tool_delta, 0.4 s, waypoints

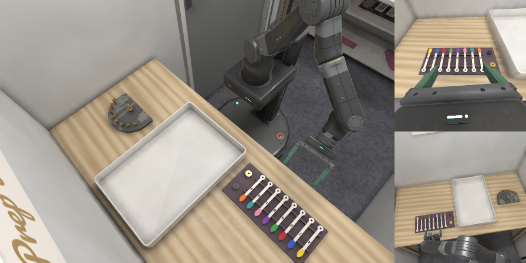R 310 896 326, -58 55 -60, -73 -3 68, 110. Base. Camera 1864, -6 87 49, 100 7 0

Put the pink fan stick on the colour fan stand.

R487499497496496507500 B500500500
